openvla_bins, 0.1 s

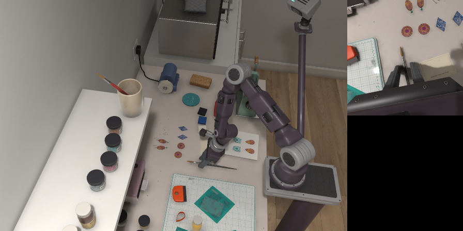R 126 207 1525, -36 57 74, 17 -74 65, 30. Camera 1304, 2 -65 -76

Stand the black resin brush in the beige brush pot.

128 128 128 128 128 128 0
